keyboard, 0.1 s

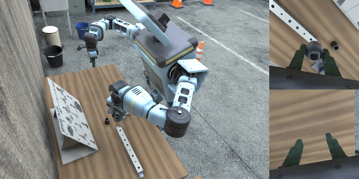R -251 788 1129, 0 100 1, -42 -1 91, 52. L -31 780 624, -1 100 -1, -83 0 56, 37. Base. Camera 954, 6 67 74, 100 -8 0

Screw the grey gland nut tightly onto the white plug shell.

L> d1 r9 w22 q3 x10
